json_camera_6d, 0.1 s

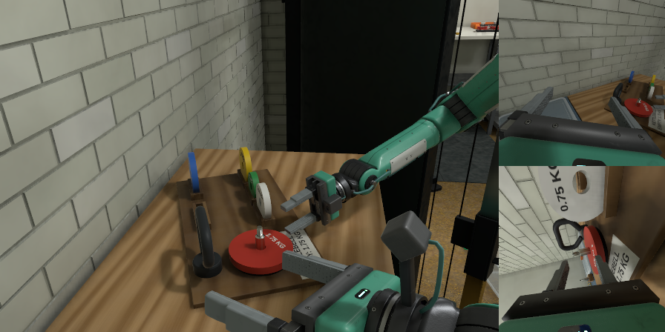R 87 112 894, -82 42 -39, 19 85 50, 52. L 10 115 409, -77 -13 62, 63 -15 76, 110. Base. Camera 558, -5 -91 -42
{"right": {"position": [0.087, 0.112, 0.894], "rotation": [-0.538, -0.330, 0.775, 0.195, 0.846, 0.496], "gripper": 0.052}, "left": {"position": [0.010, 0.115, 0.409], "rotation": [0.005, -0.981, -0.195, 0.632, -0.148, 0.760], "gripper": 0.110}, "base": [0.000, 0.000, 0.000]}

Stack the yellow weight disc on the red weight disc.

{"right": {"position": [0.080, 0.083, 0.897], "rotation": [-0.497, -0.352, 0.793, 0.309, 0.782, 0.541], "gripper": 0.052}, "left": {"position": [0.010, 0.115, 0.409], "rotation": [0.006, -0.981, -0.196, 0.632, -0.148, 0.761], "gripper": 0.110}, "base": [0.000, 0.000, 0.000]}
